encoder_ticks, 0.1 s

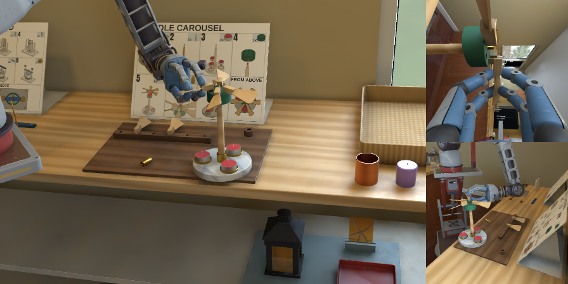R joints -27 68 88 -58 100 159, 645 24 237, -11 -99 -5, 1 -6 100, 9, tips 18 -11 147, 18 14 147, -18 8 146, -18 -8 147. Torso joints 600. Base. Camera 59 -1078 731, 44 77 -45, 85 -52 -7
1738,2826,3048,1391,3184,3861,9,18,-11,147,18,14,147,-18,8,146,-18,-8,147,600,0,0,2048

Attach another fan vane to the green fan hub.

1738,2833,3044,1391,3182,3864,0,18,-4,144,18,1,142,-18,2,144,-18,-2,144,600,0,0,2048
